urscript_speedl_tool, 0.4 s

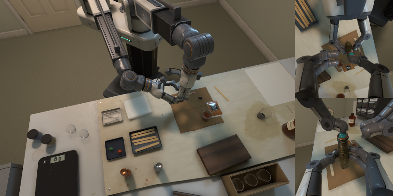R 136 613 368, 94 34 -9, -9 -1 -100, 20, tips 0 -19 144, 12 17 146, -12 19 146. L 134 559 350, -1 100 2, 24 -2 97, 19, tips 0 18 129, 12 -18 131, -12 -18 131. Camera 728, -2 87 50, 100 3 0

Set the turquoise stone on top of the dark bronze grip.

speedl(in_tool([0.000, 0.000, 0.000, 0.00, 0.00, 0.00]), a=5) # right
rq_move(245) # right
set_thumb([0.000, 0.000, 0.000]) # right
set_index([0.000, 0.000, 0.000]) # right
set_middle([0.000, 0.000, 0.000]) # right
speedl(in_tool([-0.005, 0.001, -0.037, 0.00, 0.00, 0.00]), a=5) # left
rq_move(215) # left
set_thumb([0.000, 0.000, 0.000]) # left
set_index([0.000, 0.000, 0.000]) # left
set_middle([0.000, 0.000, 0.000]) # left
